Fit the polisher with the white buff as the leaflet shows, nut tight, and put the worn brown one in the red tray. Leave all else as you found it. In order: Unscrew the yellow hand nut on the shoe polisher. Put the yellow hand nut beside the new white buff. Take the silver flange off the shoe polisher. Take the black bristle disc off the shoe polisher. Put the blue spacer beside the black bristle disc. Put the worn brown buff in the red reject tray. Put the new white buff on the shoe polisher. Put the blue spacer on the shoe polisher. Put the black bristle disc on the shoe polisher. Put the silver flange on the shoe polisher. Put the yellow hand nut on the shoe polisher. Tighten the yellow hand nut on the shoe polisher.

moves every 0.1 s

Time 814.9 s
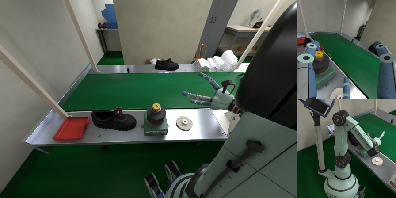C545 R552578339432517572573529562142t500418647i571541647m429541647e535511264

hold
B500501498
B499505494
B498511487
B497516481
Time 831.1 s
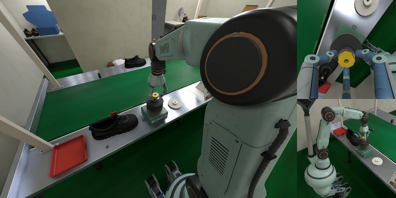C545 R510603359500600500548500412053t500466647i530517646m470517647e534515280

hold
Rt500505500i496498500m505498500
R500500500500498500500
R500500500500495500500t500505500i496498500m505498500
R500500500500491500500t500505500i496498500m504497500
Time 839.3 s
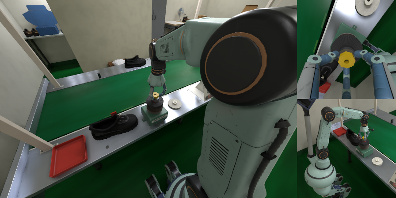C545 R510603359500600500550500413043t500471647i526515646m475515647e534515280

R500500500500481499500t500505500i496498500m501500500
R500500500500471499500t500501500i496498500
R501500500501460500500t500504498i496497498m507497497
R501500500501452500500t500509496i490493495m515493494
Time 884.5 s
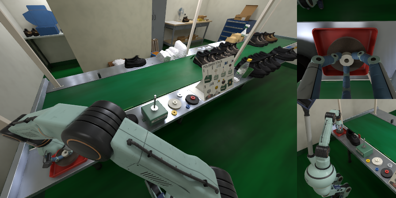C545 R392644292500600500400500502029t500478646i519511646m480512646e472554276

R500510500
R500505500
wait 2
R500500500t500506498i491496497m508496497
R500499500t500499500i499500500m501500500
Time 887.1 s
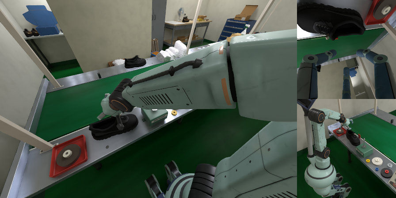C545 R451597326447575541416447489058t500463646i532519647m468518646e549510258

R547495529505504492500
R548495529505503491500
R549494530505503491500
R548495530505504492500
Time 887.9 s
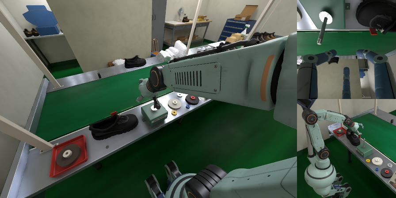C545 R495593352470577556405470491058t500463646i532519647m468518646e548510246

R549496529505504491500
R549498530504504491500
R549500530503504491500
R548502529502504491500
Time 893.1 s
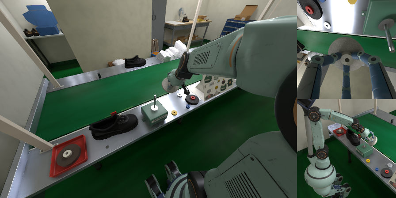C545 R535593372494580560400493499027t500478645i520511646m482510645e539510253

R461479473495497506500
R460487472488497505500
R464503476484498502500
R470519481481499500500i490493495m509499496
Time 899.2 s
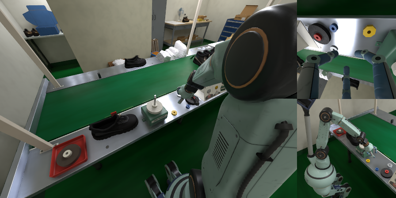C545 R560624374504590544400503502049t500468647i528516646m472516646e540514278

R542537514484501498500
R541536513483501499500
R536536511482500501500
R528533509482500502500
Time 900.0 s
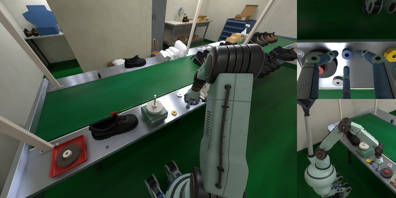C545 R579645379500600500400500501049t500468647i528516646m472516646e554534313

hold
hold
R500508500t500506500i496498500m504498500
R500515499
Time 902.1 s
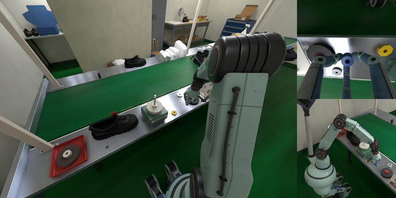C545 R574636377503599514400503502025t500482646i519511646m482511646e550526304

R464460486517500498500
R460463485518500500500
R459464484518500501500
R460465484518499502500
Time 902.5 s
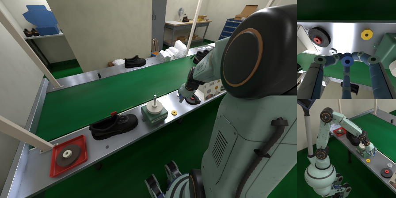C545 R556620371503591541400503502025t500482646i519511646m482511646e540514279

R460466485517499504500
R459465485515499505500
R459465485512498506500
R459466486507497507500
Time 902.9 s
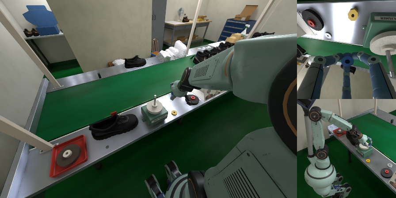C545 R539604365496581559400495500025t500482646i519511646m482511646e538510256

R458466487501497507500
R456466487495497507500
R456471487489498506500t500511495i485490493m515493493
R457489488485498503500
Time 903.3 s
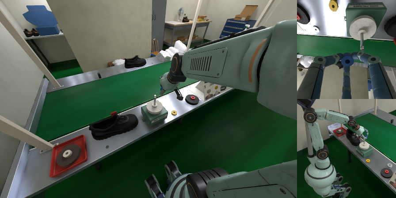C545 R520592359488585552401487498025t500482646i519511646m483511646e542510246

R461507490482498501500
R475518495481499499500
R490520499483499497500i483491492
R498513501489499497500
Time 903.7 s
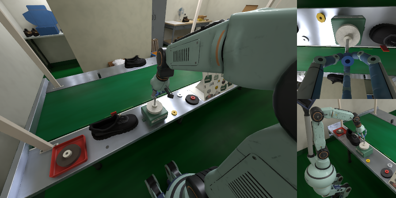C545 R511599356490595529401490500025t500482646i520511646m483511646e541510258

R500505500
hold
hold
R501504502
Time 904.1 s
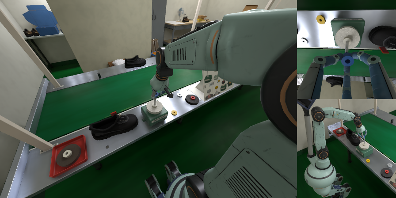C545 R511599356491596528400490500025t500482646i520511646m483511646e540511261

R502508503
R500506505
R498503507
R498503506495500498500i483492491m513491493
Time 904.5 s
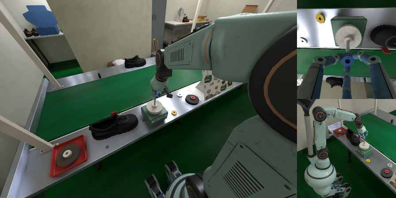C545 R511601359491596527400491500025t500482646i520511646m483511646e539511263

R499503503489500496500
R499503502486500495500
R500503501486500496500
R500502500492500498500
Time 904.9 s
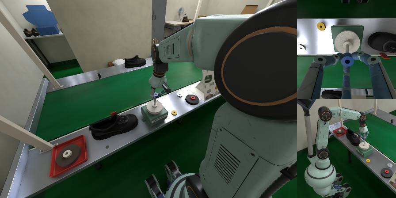C545 R511603359497600508400497501025t500482646i519511646m482510646e536513274

R500501499497500499500
hold
Ri485491492m516493492
hold
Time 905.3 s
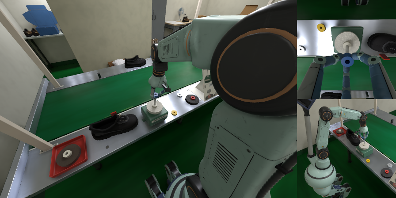C545 R511603359498600507400498501025t500482646i518512645m481510646e536514275

R500502499499500500500
R500505500498500499500
R500507500498500499500
R499507500498500499500i486490492
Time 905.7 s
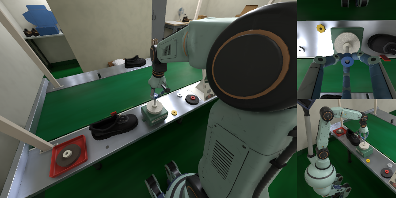C545 R511605359499600504400499502025t500482646i518511645m482511646e535514277

R499507501497500499500
R499509502496500499500
R500517502
R500524501
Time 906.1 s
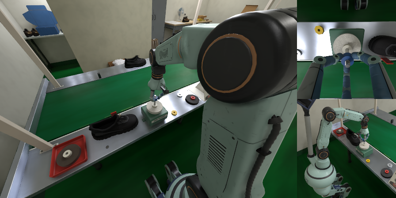C545 R511609359500600500400500502025t500482646i519511645m482511645e534516282

R500528500
R500528500
R500521500500500500500
R500513500
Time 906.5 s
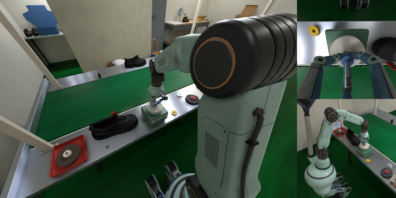C545 R511620359500600500400500501025t500482646i520511645m483511645e532518286

R500506500
hold
Rm514493493
hold
Rt500508497i488494495m511495496
R500500500t500503499i496498499m504498499
R500498500t500499500i501500500m499500500
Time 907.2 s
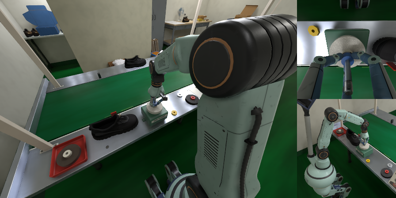C545 R511621360500600500400500501025t500482646i520511646m482511646e532518286

R500493500t500497500i503501500m497501500
R500485500t500495500i504502500m496502500
R500471500t500484500i511507500m488507500
R500458500501500500500t500486500i509506500m490505500
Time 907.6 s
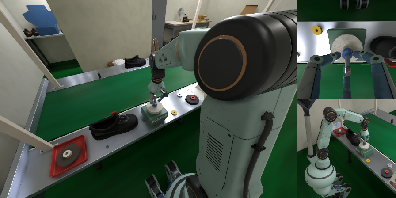C545 R511612359500600501400500502043t500471646i527515646m475515646e533517283

R501450499507500502500t500491500i505504500
R506449501513500504500m497501500
R520459507517500504500
R535476515518500503500i500500501
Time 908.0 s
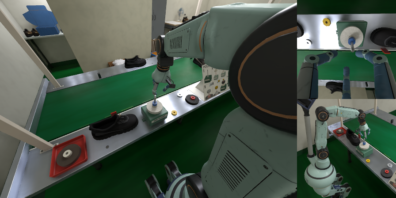C545 R517593362494598521400494501053t500466646i530517646m470517646e538512269

R543498519518501501500m500500501
R545515520518501500500
R546524520519501498500
R545527520518502496500
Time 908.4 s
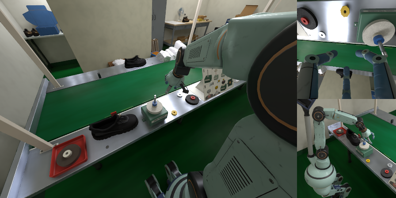C545 R535599372495589546400494500053t500466646i530518647m470517647e538511263

R544529520516502495500
R545530520512502494500
R546530520506502493500
R545530520500502493500
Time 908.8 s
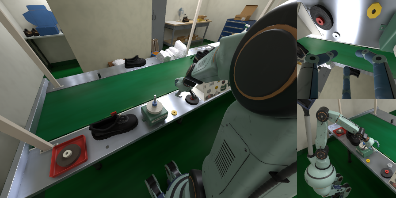C545 R555611381502582557400502502053t500466646i530518647m470517647e539512271

R544529521495502495500
R544529522491502496500
R544529523487502497500
R544529523485501498500
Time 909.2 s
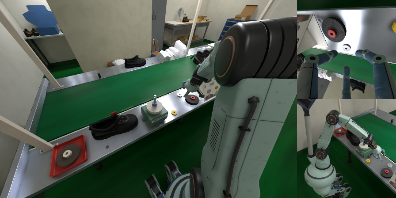C545 R574623390508590544400507503053t500466646i530518647m470517647e545519291

R544528522484501500500
R542529522483501501500
R536529520482500502500
R529529516483500504500
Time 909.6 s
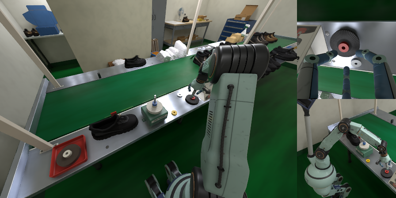C545 R591636398505598518400505502053t500466646i530518647m470517647e556533312

R518523510483500505500
R507515505484500505500
R502507501490500502500
hold
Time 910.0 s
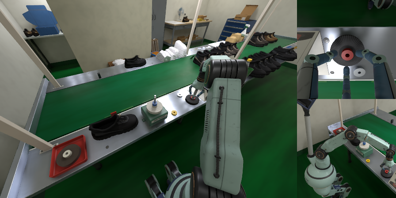C545 R594641399500600500400500502053t500466646i530518647m470517647e563548324

hold
R499500500
hold
hold
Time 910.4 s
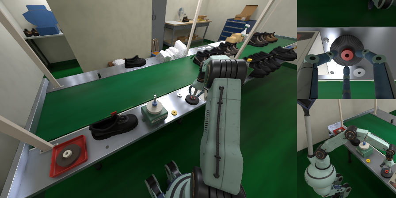C545 R594641399500600500400500502053t500466646i530518647m470517647e563548325

R499506499t500504501i495497500m505497500
R499513499
R499515500t500505500i495497500m505497500
R500512500t500506500i495497500m505497500
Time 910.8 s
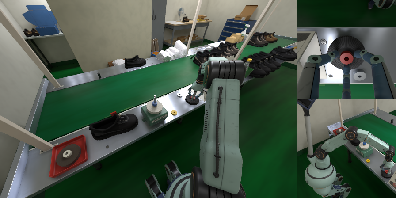C545 R594646399500600500400500502043t500470647i525515647m475514647e563549325

R500507500t500506500i495497500m505497500
Rt500506500i495497500m505497500
Rt500506500i495497500m505497500
Rt500506500i495497500m501499500
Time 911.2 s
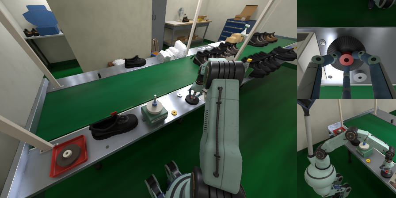C545 R594647399500600500400500502032t500477648i521512647m479512647e563549326

Rt500501500i498499500
Rt500507497i492495496m508495496
Rt500512494i485491492m516490492
Rt500517492i480488489m521488488
Rm520488489
R500500500
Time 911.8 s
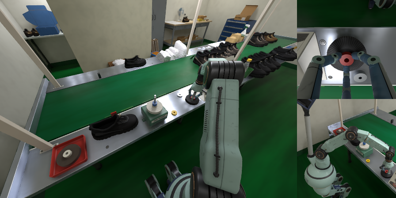C545 R594647399501600500400501502029t500478646i519512646m480511646e563550326

R500491500500500501500t500515493i482489490m520489490
R498480499501500500500
R491467494508500498500
R481459488514500496500
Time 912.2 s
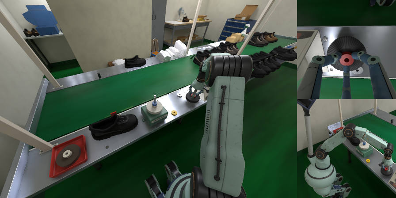C545 R591637398502600508400502502028t500478646i519511646m481511646e561543321

R472459483517500496500
R465464480517500497500
R462468478517500497500
R460470477518500498500
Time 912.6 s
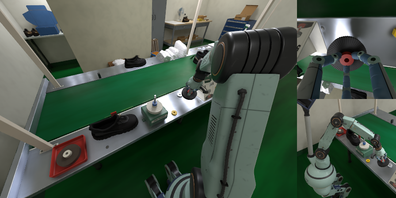C545 R576622390507594534400507503028t500478646i520511646m481511646e549523300

R461472476517500500500
R461472476515499501500
R460472477512499503500
R460472478510498504500
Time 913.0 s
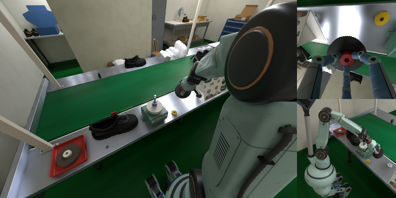C545 R558610380505584554400504503028t500478646i520511646m481511646e540514276

R460472479506498505500
R460472479503498505500
R460472479501498506500
R460472479499498506500
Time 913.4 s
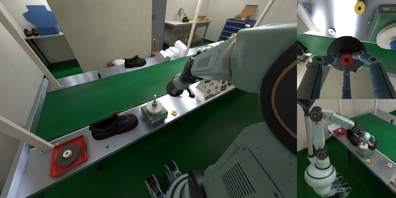C545 R541598371497581558400496501028t500478646i520511646m481511646e538510258

R460471479498498506500
R459472479497497506500
R458475479495497506500
R458481479492498506500
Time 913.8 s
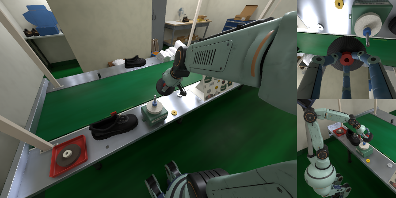C545 R523587361489584554401488498028t500478646i520511646m481511646e541510246

R461498481488498504500
R467515485484498501500
R479522492482499498500
R491520499483500496500
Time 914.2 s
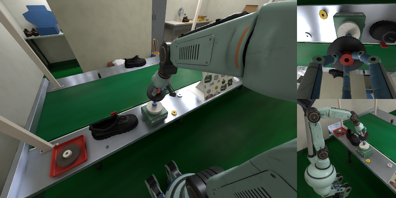C545 R512592355489593534401488500028t500478646i520511646m481511646e543510252

R498513501489500497500
Ri480489489m519490490
hold
hold
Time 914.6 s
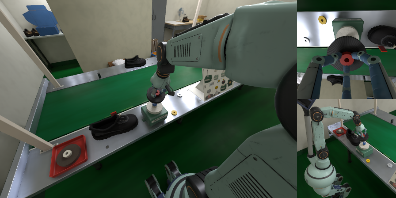C545 R512594355491596528400490500028t500478646i520511646m481511646e541510258

R500502501
R499505502500499500500
R498504504
R497502507499500500500
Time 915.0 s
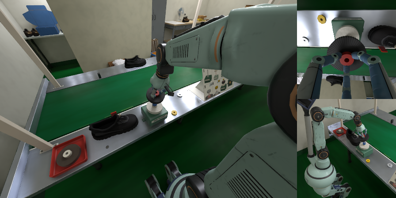C545 R511596356490596528400490500028t500478646i520511646m481511646e540510259

R498502507495500498500
R498503505490500497500
R498503504486500496500
R498502503486500495500
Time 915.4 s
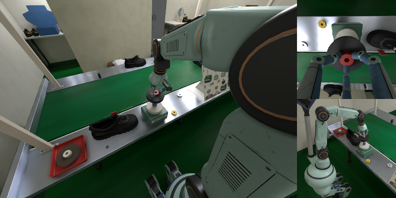C545 R511597358496599512400496501028t500478646i520511646m481511646e537512269

R499501502491500497500
hold
hold
hold
